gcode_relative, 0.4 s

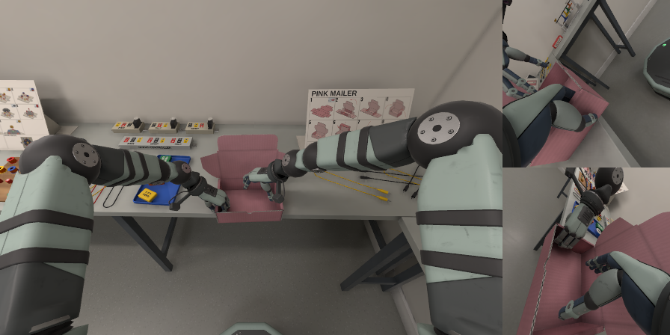R 529 -23 901, 0 0 -100, 52 85 1, 81, tips 13 -11 103, 17 87 105, 3 89 106, -10 90 102. L 502 113 825, 0 0 -100, 11 99 0, 4, tips 13 -33 104, 17 -51 105, 3 -50 104, -10 -48 100. Base. Head 0 47. Camera 131 0 1447, 68 0 -73, 0 -100 0

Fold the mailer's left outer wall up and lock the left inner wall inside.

T1 G91 G1 X2.3 Y0.3 Z-1.4 A0.0 B-0.2 C0.0 S80.6
T2 G91 G1 X2.0 Y0.6 Z-1.0 A0.0 B0.0 C0.0 S0.0
M100 (base) 59.4 -0.1 -0.1
